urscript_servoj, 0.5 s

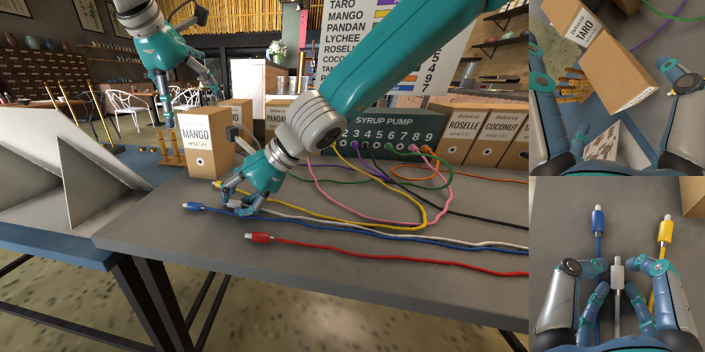R joints 97 31 -121 93 -128 5 8, 494 -6 22, 25 60 -76, 45 -77 -46, 33, tips 0 -23 123, 23 0 123, 0 23 123, -22 0 123. L joints 107 41 -103 84 -98 40 -38, 636 76 217, 59 -26 -76, -40 -92 0, 112, tips 0 63 123, 96 0 109, 0 -63 123, -96 0 109. Torso joints 443. Base. Head -9 28. Camera 167 -14 244, 88 -14 -46, -15 -99 0
servoj([1.6938, 0.5434, -2.1178, 1.6233, -2.2412, 0.0817, 0.1394]) # right
rq_move(189) # right
set_thumb([0.000, -0.023, 0.123]) # right
set_index([0.023, 0.000, 0.123]) # right
set_middle([0.000, 0.023, 0.123]) # right
set_ring([-0.022, 0.000, 0.123]) # right
servoj([1.8722, 0.7137, -1.8034, 1.4621, -1.7075, 0.6948, -0.6643]) # left
rq_move(29) # left
set_thumb([0.000, 0.063, 0.123]) # left
set_index([0.096, 0.000, 0.109]) # left
set_middle([0.000, -0.063, 0.123]) # left
set_ring([-0.096, 0.000, 0.109]) # left
set_torso([0.443])
set_base([0.000, 0.000, 0.0000])
set_head([-0.1543, 0.4814])

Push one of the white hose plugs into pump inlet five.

servoj([1.6847, 0.5429, -2.1118, 1.6186, -2.2468, 0.0867, 0.1368]) # right
rq_move(214) # right
set_thumb([0.000, -0.014, 0.123]) # right
set_index([0.014, 0.000, 0.123]) # right
set_middle([0.000, 0.020, 0.123]) # right
set_ring([-0.019, 0.000, 0.123]) # right
servoj([1.8707, 0.7126, -1.8034, 1.4599, -1.7068, 0.6942, -0.6660]) # left
rq_move(28) # left
set_thumb([0.000, 0.062, 0.123]) # left
set_index([0.095, 0.000, 0.109]) # left
set_base([0.000, 0.000, 0.0003])
set_head([-0.1518, 0.4814])
